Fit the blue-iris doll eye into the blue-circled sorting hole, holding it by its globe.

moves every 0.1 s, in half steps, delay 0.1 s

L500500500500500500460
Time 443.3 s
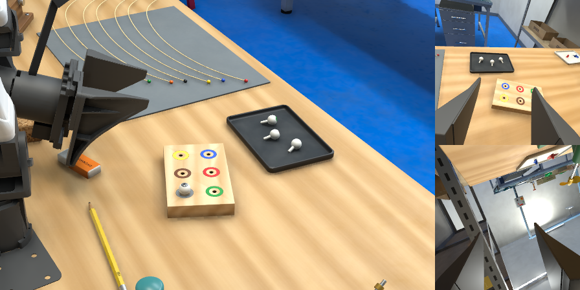C533 R574612309566525571429488570075 L485613449595528510513492401075

L505500507503508506460
L512500520509522518469
L526500533516538531500
L539502538522548536500
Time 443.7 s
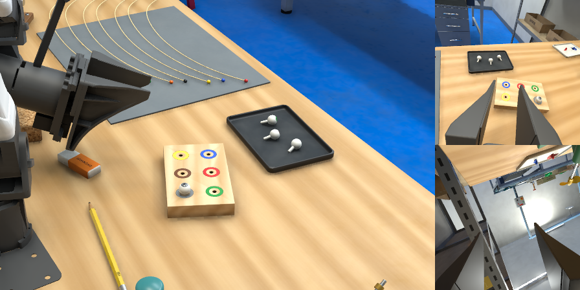C533 R574612309566525571429488570075 L486613451594532505507494400035

L549506536525556538500
L552512534527560539500
L555516528530560538500
L559520521529560535500
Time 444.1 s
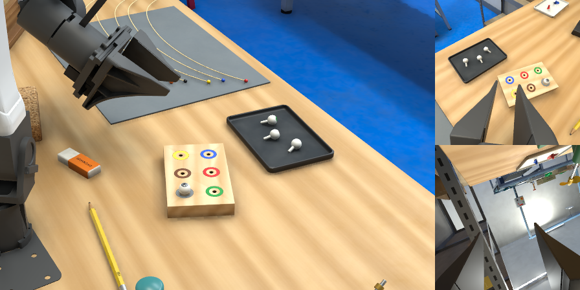C533 R574612309566525571429488569075 L495614459578559478466510407029

L563522517531562532500
L564522515532562530500
L566522512533564528500
L568524508534564526500
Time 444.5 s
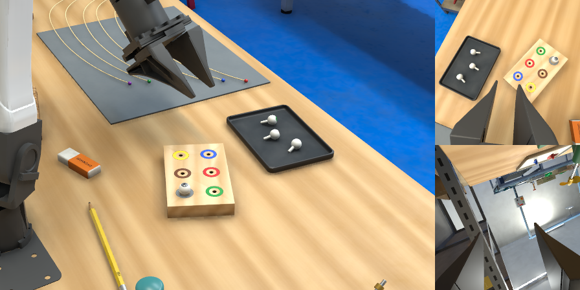C533 R574612309566525571429488570075 L507618462551579465428517432029

L569530502534564526500
L569532497533562524500
L569534493533564524500
L570538487533564524500
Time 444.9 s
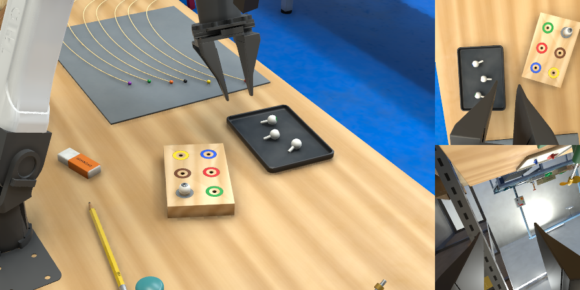C533 R574612309566525571429488570075 L520623463522592469405514474029

L563538483530558520500
L551534484523548516500
L538526488518536514500
L529520492513524509500
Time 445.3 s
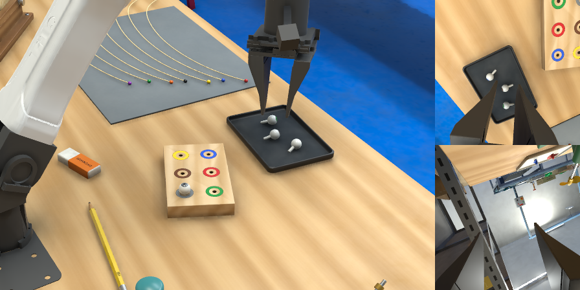C533 R574612309566525571429488570075 L531628460501598482401504513029

L518516496510514507500
L513514497505508503500
L510512503504504502500
hold
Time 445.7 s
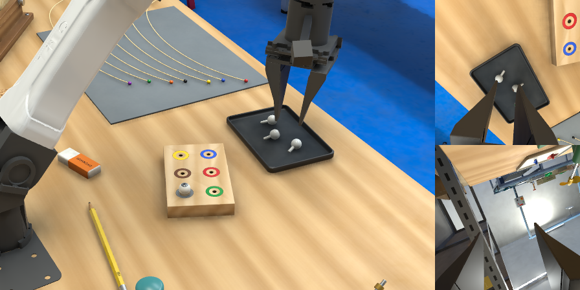C533 R574612309566525571429488569075 L533629458496599487403499524029

hold
L515510506
hold
L520520510500488496500
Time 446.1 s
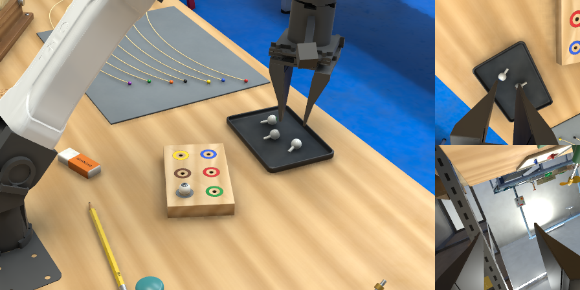C533 R574612309566525571429488570075 L532629458494599486403498525029

L521530511490480497500
L522538509486478497500
L517540511486484497500
L511534510488490496500
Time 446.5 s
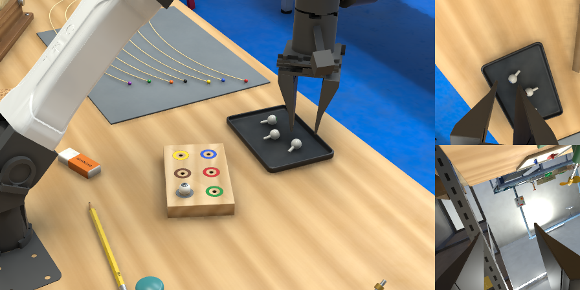C533 R574612309566525571429488570075 L534634458496597478401499516029

L512528511494494495500
L512520508496498495500
L509516505497498496500
hold
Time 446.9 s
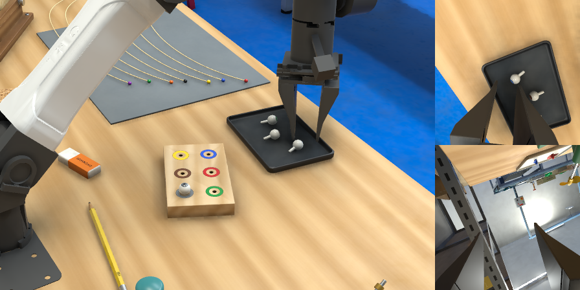C533 R574612309566525571429488570075 L535636459497597474401501514029

hold
hold
L490502493501508503500
L483496485502516505500
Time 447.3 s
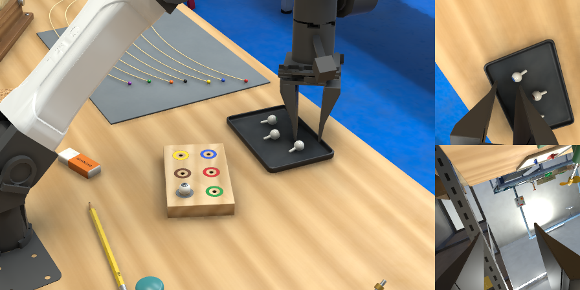C533 R574612309566525571429488570075 L535637459498597474401502514029

L482494486504520505500
L489490487506520501500
L492490489505516498500
L494488495504512497500
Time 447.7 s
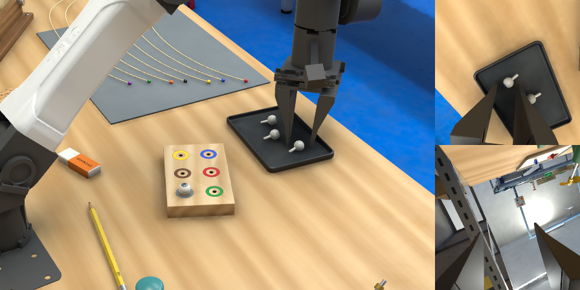C533 R574612309566525571429488570075 L532638457492597476403499526029

hold
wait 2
L504484497502502496500
L507482495501502494500
L507482495
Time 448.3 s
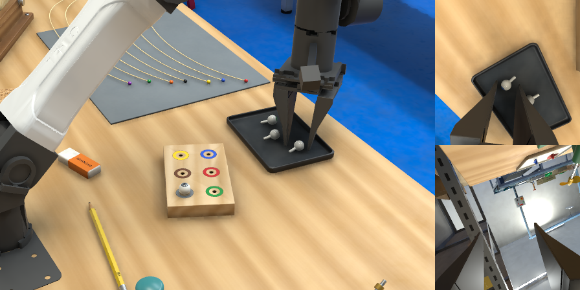C533 R574612309566525571429488569075 L532638456492597476404499528029

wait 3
L505486496
hold
hold
L506486497
L508484497
hold
hold
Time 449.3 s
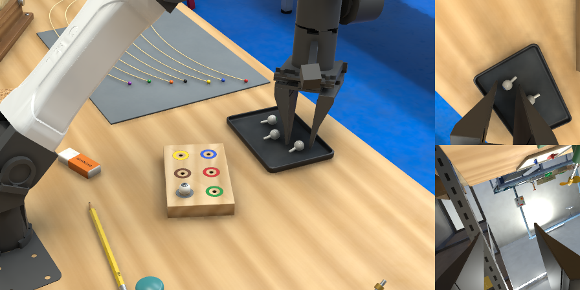C533 R574612309566525571429488570075 L532637456493597476404500528029

hold
L504486502505502496500
L503488504506502497500
L503488504
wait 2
L502488501504502497479
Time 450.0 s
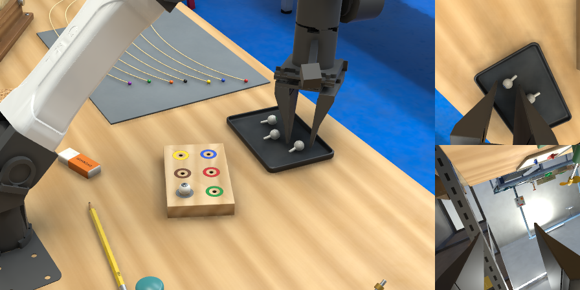C533 R574612309566525571429488570075 L532637456493597477404500529029

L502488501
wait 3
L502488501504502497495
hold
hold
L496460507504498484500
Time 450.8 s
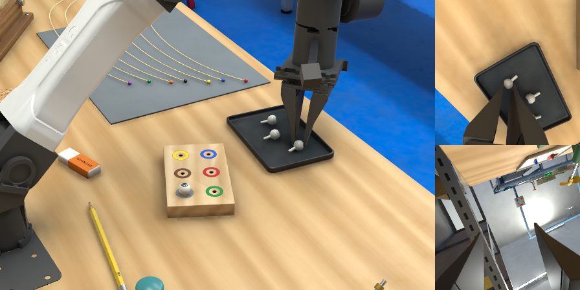C533 R574612309566525571429488570075 L532637456493597477404500529012

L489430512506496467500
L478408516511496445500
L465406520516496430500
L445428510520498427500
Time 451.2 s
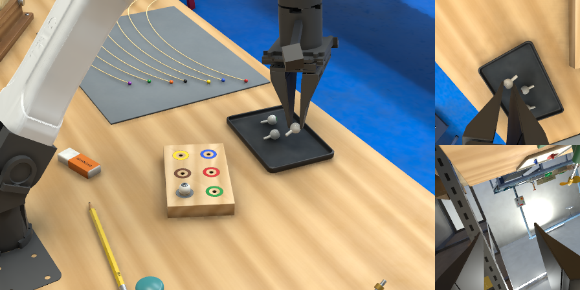C533 R574612309566525571429488570075 L531628458513597481405518527013

L431454494526502428500
L420484472530506432500
L414504458535508437500
L424518452534508448500
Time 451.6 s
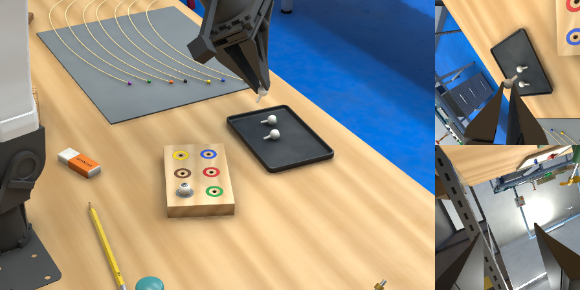C533 R574612309566525571429488569075 L519618459558581498424555534012

L441526454532508460500
L461526462524506472500
L473522470516506481500
L481516479
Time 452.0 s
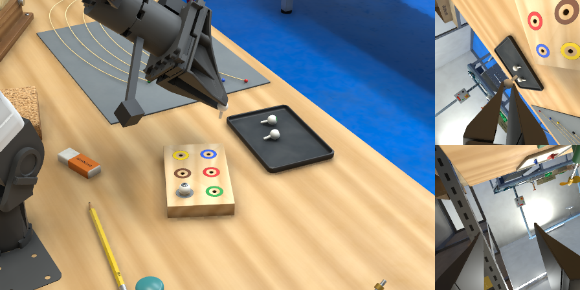C533 R574612309566525571429488569075 L507623451579560511443565550012

L488514485502502496500
L494508490502502496500
hold
hold
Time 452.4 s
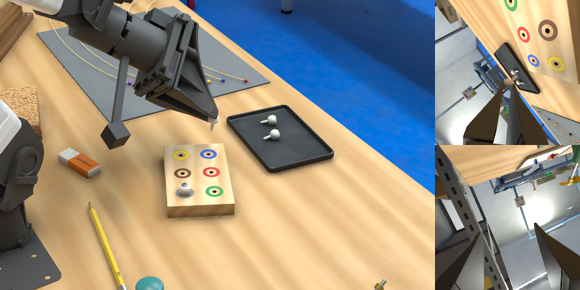C533 R574612309566525571429488570075 L505625449581557512446566553012

hold
L497512496497500496500
L494526495491498495500
L493534492489498494500
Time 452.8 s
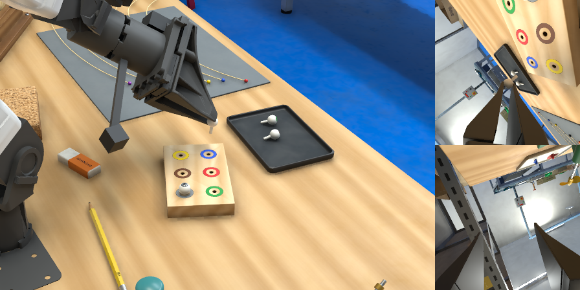C533 R574612309566525571429488570075 L505626449582556512447567553012

L495532493491498495500
L495526493
L497522494
L497514494497500496500
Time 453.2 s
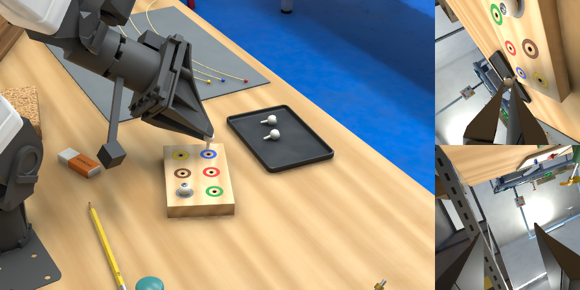C533 R574612309566525571429488569075 L504632448583555510448570549012

hold
hold
L499504497
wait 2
L503500504
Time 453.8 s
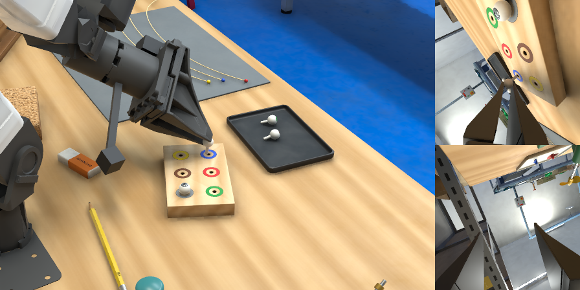C533 R574612309566525571429488570075 L503633448583554510448570549012

L505498507496498498500
L508496511
L508494511
hold
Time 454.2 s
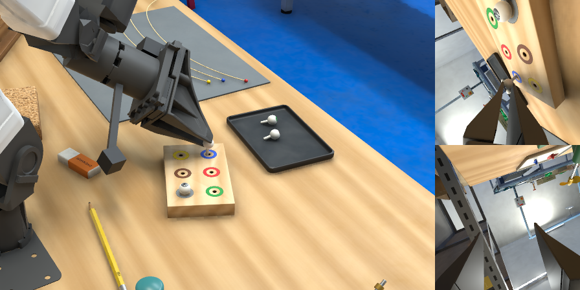C533 R574612309566525571429488570075 L504633448583554510448571547012

L504492509502498496500
hold
hold
L503494506501500498500
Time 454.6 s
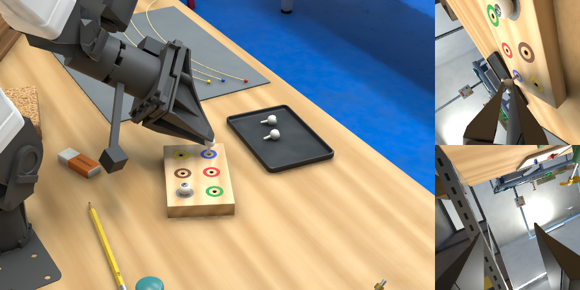C533 R574612309566525571429488570075 L504633448584554510448571547012

L503496504
L502502501498500499500
L499508497
L499510497
L498512495498500499500
L498510495
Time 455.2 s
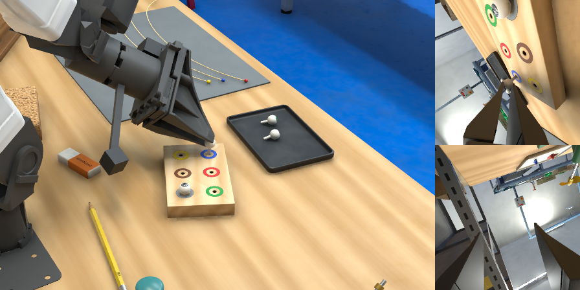C533 R574612309566525571429488570075 L504634448584554510448571547012

hold
hold
L499502497505500494500
L500498500514500489500
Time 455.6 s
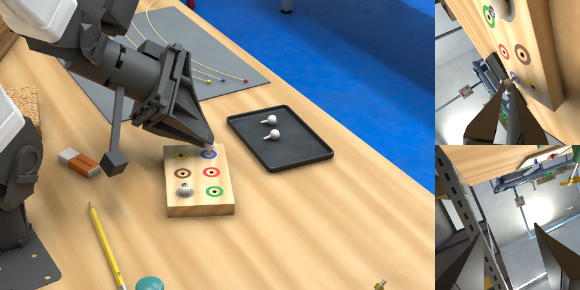C533 R574612309566525571429488570075 L504634448584554510448571547012

L499498497517500489500
L499496497516500490500
L499498497511500492500
hold
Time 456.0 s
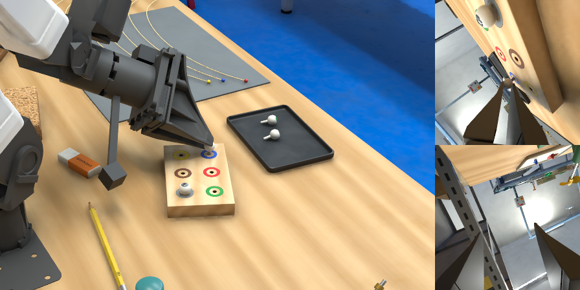C533 R574612309566525571429488570075 L504635448587548515452569555012

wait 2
L497502496498500499500
L497508496
L497510496497500501500
L497512496
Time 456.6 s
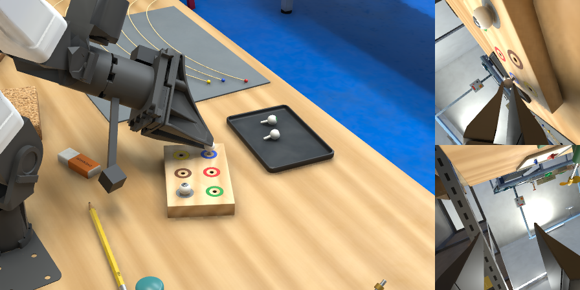C533 R574612309566525571429488570075 L504635448587547516453569556012

hold
hold
hold
L497506496498500499510
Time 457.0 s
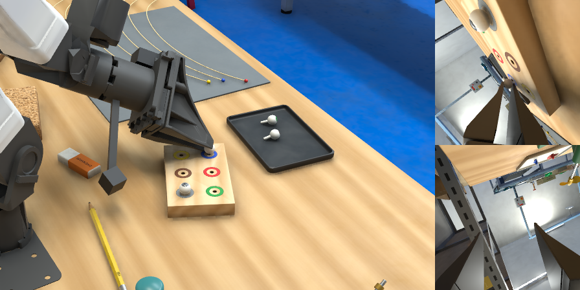C533 R574612309566525571429488570075 L504636448587547516453569555012

L497506496498500499507
hold
hold
L491502500
